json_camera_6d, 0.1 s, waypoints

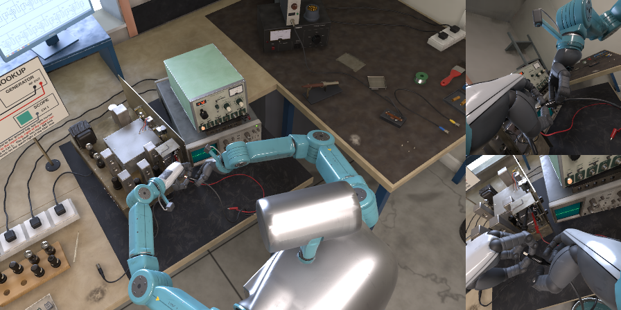R -134 96 1417, -69 70 18, -5 -29 96, 14, tips 17 27 107, 17 67 107, 6 43 74. L -150 80 1418, 48 23 85, -28 95 -10, 0, tips 18 -35 106, 19 -56 108, 6 -45 62. Base. Camera 1389, -5 -60 -80
{"right": {"position": [-0.134, 0.096, 1.417], "rotation": [-0.725, -0.649, -0.233, -0.050, -0.288, 0.956], "gripper": 0.014, "thumb": [0.017, 0.027, 0.107], "index": [0.017, 0.067, 0.107], "middle": [0.006, 0.043, 0.074]}, "left": {"position": [-0.150, 0.080, 1.418], "rotation": [0.829, 0.193, -0.524, -0.283, 0.954, -0.096], "gripper": 0.000, "thumb": [0.018, -0.035, 0.106], "index": [0.019, -0.056, 0.108], "middle": [0.006, -0.045, 0.062]}, "base": [0.000, 0.000, 0.000]}

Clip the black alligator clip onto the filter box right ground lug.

{"right": {"position": [-0.137, 0.093, 1.420], "rotation": [-0.676, -0.635, -0.374, 0.080, -0.568, 0.819], "gripper": 0.013, "thumb": [0.017, 0.027, 0.107], "index": [0.017, 0.066, 0.107], "middle": [0.006, 0.043, 0.074]}, "left": {"position": [-0.151, 0.080, 1.417], "rotation": [0.836, 0.192, -0.514, -0.279, 0.955, -0.099], "gripper": 0.000, "thumb": [0.019, -0.046, 0.100], "index": [0.021, -0.045, 0.101], "middle": [0.006, -0.045, 0.063]}, "base": [0.000, -0.001, 0.000]}
